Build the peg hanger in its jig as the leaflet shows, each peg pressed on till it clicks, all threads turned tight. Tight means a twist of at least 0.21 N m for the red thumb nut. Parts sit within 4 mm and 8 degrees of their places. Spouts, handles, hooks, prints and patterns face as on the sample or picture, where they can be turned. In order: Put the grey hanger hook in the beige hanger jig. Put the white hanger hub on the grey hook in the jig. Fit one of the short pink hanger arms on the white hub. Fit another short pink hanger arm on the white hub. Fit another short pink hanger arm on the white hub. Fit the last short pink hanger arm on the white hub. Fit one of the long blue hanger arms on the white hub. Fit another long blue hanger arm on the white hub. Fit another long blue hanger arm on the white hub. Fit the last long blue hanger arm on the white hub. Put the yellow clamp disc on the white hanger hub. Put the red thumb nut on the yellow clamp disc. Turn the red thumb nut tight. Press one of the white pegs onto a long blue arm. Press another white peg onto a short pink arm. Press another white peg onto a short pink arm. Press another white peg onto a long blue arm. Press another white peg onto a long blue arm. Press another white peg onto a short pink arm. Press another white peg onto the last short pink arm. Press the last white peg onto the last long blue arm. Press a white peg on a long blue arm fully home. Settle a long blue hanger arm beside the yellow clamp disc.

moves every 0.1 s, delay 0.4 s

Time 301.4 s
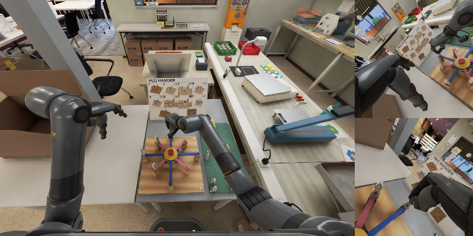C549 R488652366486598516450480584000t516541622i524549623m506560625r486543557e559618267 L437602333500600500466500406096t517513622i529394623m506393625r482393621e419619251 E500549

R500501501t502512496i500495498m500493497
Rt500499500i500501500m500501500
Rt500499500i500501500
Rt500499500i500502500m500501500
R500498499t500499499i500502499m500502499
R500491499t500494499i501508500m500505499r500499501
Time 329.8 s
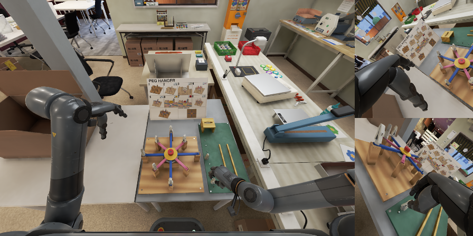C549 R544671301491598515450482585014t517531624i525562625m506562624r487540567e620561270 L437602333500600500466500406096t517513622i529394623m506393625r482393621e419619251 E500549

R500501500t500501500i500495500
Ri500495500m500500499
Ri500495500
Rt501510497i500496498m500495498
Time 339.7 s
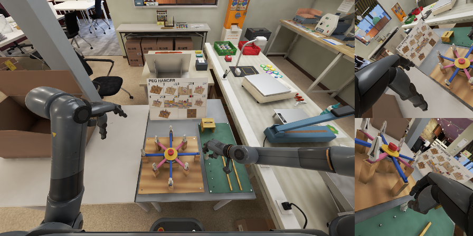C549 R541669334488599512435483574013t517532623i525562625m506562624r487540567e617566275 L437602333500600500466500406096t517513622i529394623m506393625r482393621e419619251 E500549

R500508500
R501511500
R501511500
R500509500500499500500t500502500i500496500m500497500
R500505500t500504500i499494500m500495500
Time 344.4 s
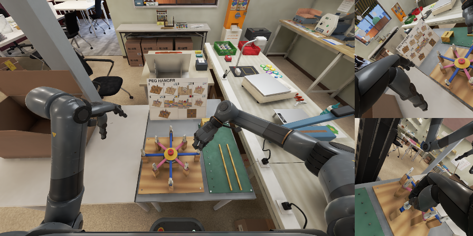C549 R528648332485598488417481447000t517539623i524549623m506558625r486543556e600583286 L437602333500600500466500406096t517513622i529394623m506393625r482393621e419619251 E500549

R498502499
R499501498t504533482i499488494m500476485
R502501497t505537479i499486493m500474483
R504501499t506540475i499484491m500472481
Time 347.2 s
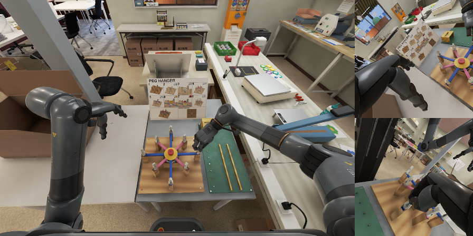C549 R528652332481597486417476450000t517540622i524549623m506559626r486543556e599586286 L437602333500600500466500406096t517513622i529394623m506393625r482393621e420619252 E500549

hold
hold
Rt505533482i499485492m500479488
R500501500t502512496i500495498m500492497
Rt500499500i500501500m500501500
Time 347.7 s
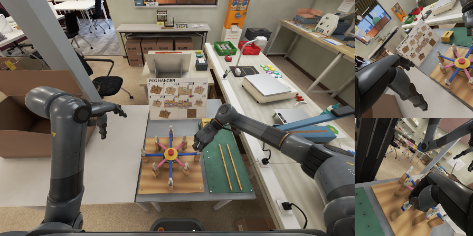C549 R528652332482597485417477450000t516540622i524549623m506558626r486543556e599586285 L437602333500600500466500406096t517513622i529394623m506393625r482393621e419619252 E500549

Rt500499500i500501500
Rt500499500i500502500m500502500
R500499499t500499499i500502499m500502499
R500492500t500495500i501508500m500504499r500499502
R500483500t500490500i501514501m500507498r500499505
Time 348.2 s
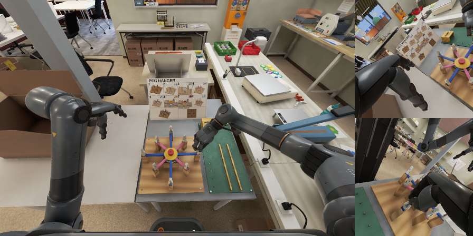C549 R528652332482597485417477450000t517538623i524549624m506559626r486543556e599586285 L437602333500600500466500406096t517513622i529394623m506393625r482393621e419619251 E500549

R501473500500501500500t500492501m500505499r500499505
R503467500500505499500t500496501m500501499r500499505
R507470502502517497500r500499505
R512476504503529495500r500499505
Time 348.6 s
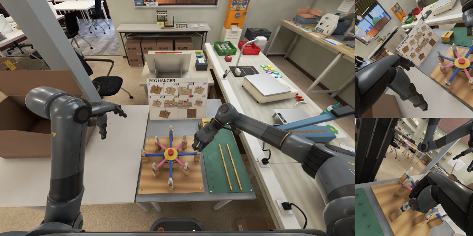C549 R528650332482597485417477450008t516535623i524555623m506563626r487542557e599585285 L437602333500600500466500406096t517513622i529394623m506393625r482393621e419619251 E500549

R517484505502535494500m500499500
R520490506502537494500
R521495508501538493500r500500501
R522497509500538493500
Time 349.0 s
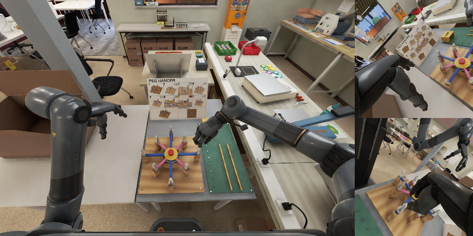C549 R530637333483598491409481464021t516529624i525565624m506566625r487541564e606579282 L437602333500600500466500406096t517513622i529394623m506393625r482393621e420619251 E500549

R521498509499537493500
R520499509498534494500
R518498508498526496500
R514499506499517497500
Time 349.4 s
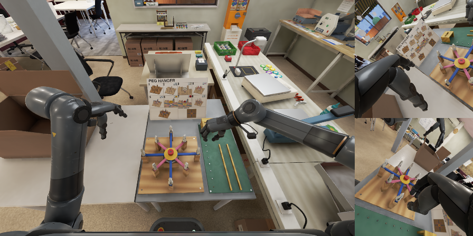C549 R537633336490599500401490511020t516529624i525565624m506565625r487540566e618570270 L436602333500600500466500406096t517513622i529394623m506393625r482393621e419619252 E500549

R510500504499508498500
R506500502499503500500
R503500501500501500500
hold
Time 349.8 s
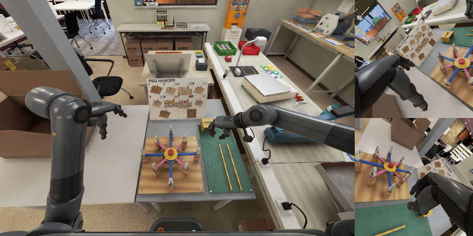C549 R546633340499600500417499555020t516529624i525565624m506565625r487540567e623559265 L437602333500600500466500406096t517513622i529394623m506393625r482393621e419619252 E500549

hold
hold
hold
hold
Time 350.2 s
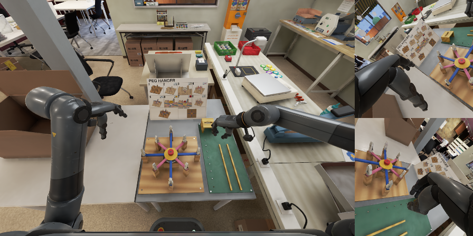C549 R550633341500600500422500562020t516529624i525565624m506565625r487540567e623557264 L437602333500600500466500406096t517513622i529394623m506393625r482393621e419619251 E500549

Re499488505
Re498480509
Re498481508
R500500500e498484506 Le500499498
Re497484506
Re497484506
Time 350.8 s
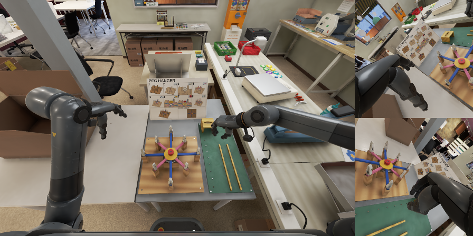C549 R549633341501600500421501562020t516529624i525565624m506565625r487540567e623555265 L436602333500600500466500406096t517513622i529394623m506393625r482393621e419619251 E500549

Re496483507
Re495484508
Re496485506
Re496486505
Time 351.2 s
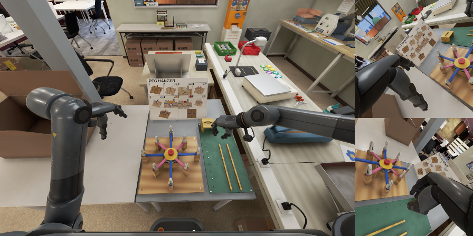C549 R549633341501600500421501562020t516529624i525565624m506565625r487540567e622547268 L437602333500600500466500406096t517513622i529394623m506393625r482393621e419619251 E500549

Re495487506
Re495487506
R499500500500500501500e494487507
R499500500e494488506
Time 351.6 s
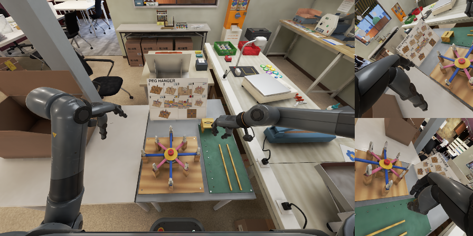C549 R550633341501600500421501562020t516529624i525565624m506565625r487540567e620541271 L437602333500600500466500406096t517513622i529394623m506393625r482393621e419619251 E500549

R499500499t500501500i500499500m500499500e495489505
R493500494e496492504
R485501488e495492506
R475502481500501500500e491488511
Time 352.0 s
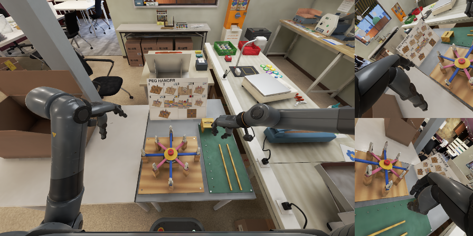C549 R549633341500600500421500562020t516529624i525565624m506565625r487540567e618535273 L437602333500600500466500406096t517513622i529394623m506393625r482393621e419619251 E500549

R468502476501502501500e483481518
R469502476501502502500e478479520
R472501479502502502500e480482518
R475501480502503502500e489495511
